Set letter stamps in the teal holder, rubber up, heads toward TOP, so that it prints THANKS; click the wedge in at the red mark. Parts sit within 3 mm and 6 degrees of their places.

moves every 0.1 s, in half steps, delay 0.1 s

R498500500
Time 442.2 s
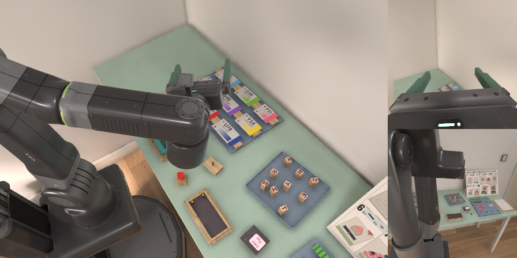C555 R490614374514508599598486487110e399566330

B498504500
B494514500
B488528500
R494498506 B482541500
B478549501
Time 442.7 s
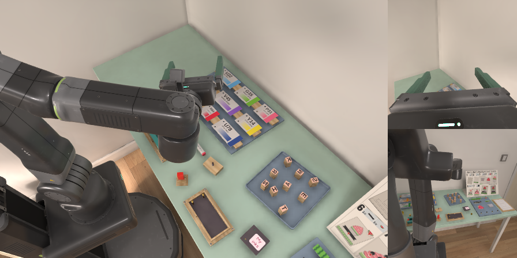C555 R484614380514508599598486487110e394566334

B477553501
B477553500
B479548500
B483539500
B488527500
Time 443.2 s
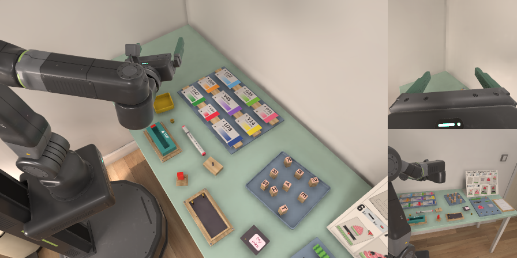C555 R461614400514508599598486487110e371566354

B494514500
hold
hold
hold
hold
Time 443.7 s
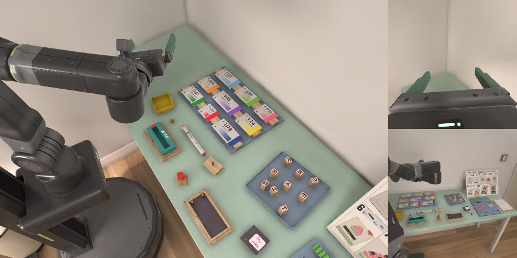C555 R457614404514508599598486487110e365566359

R507508491500506502466
R522518476502512506500
R534528464503526510500
R541534457503538514500
R541534455505546514500
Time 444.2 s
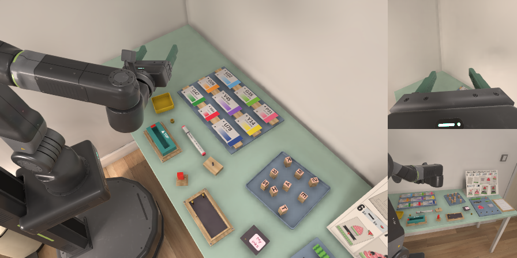C555 R463619398528508596596491473076e367566358

R543536455505550514500
R545536455503552516500
R545538455503554516500
R547540453501554516500
R549542449501552518500
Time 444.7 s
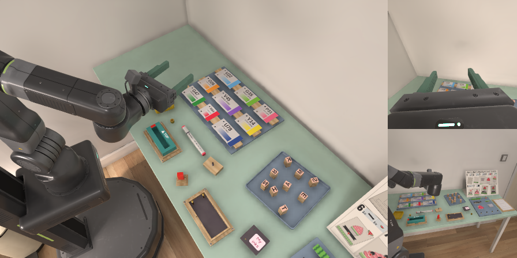C555 R475629386567511574574505432076e362566359

R553544446501552518500
R554544444501552518500
R554546444501552518500
R556546444499552518500
R556548442499552520500
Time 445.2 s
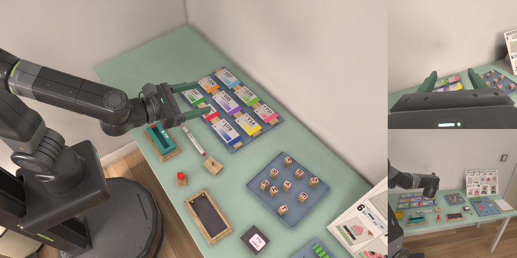C555 R490641371590524536533515407076e365566359

R556548442499552520500
R556546442499552520500
R556548442497550520500
R558546442497550518500
R558544442499552518500
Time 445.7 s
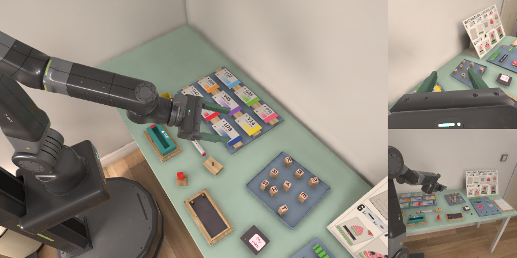C555 R505655355591541492484516403076e379568359

R556544444499552518500
R555544446499552516500
R555544446499552514500
R553542446499554514500
R551542449501554514500
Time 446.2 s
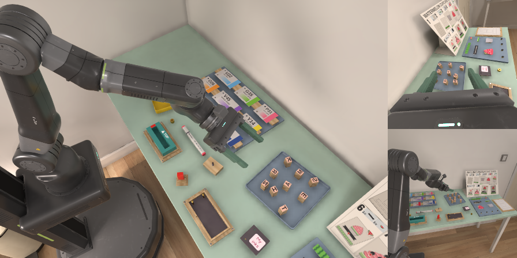C555 R521667339569554452438509422076e403576360

R549546449501552512500
R545552449501548510500
R541556451503544508500
R527552460502530506500
R514542473500516506500
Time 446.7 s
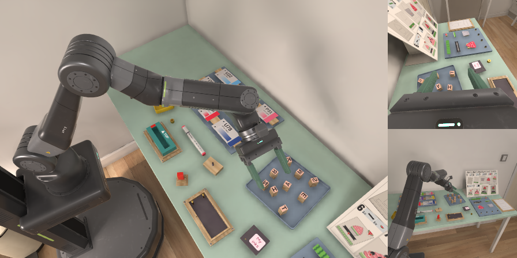C555 R534682326535561429410502457076e430595360

R503520488
hold
hold
R498498500
hold
hold
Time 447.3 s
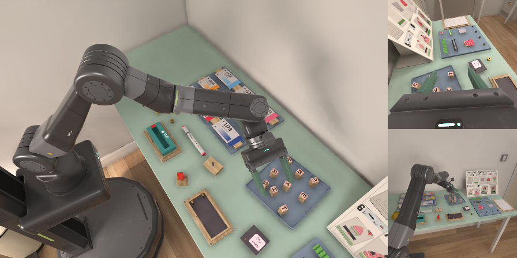C555 R535686323531562428408500460076e436601358

hold
R496496502
hold
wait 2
R502510494500500500460
R507526487500502500460
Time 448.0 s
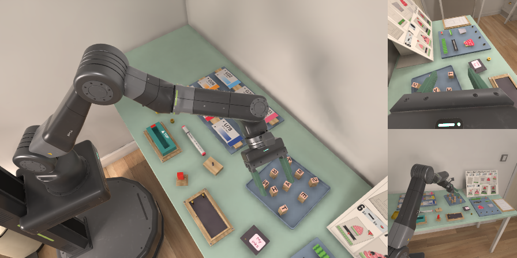C555 R535686323531562428408500460076e436601358

R517548481500502500460
R520560477500502498460
R519554479500500498477
R513538485
R505520492500500500500
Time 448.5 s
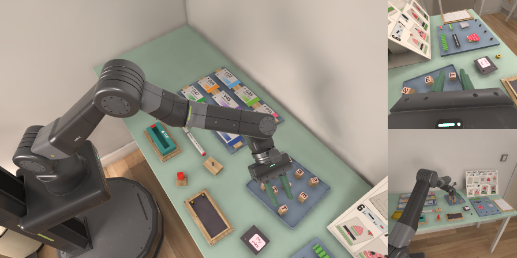C555 R540699318531562427408500461030e443610356

hold
hold
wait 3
R500510496
R501522492
R501526490
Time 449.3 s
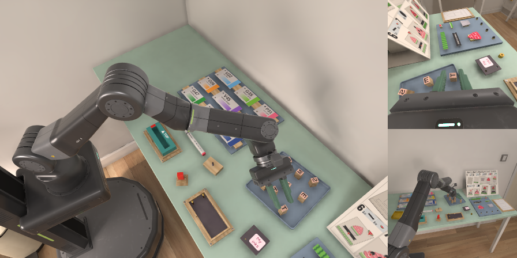C555 R541702317531562427408500461030e445612355

R502520494
R500514496
R500510496
hold
hold
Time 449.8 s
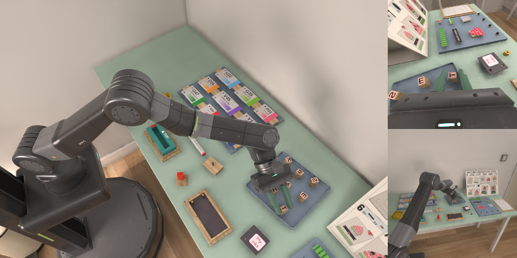C555 R542708315530562427408500461030e447616354

R496496502500500500483
hold
hold
hold
R498498500
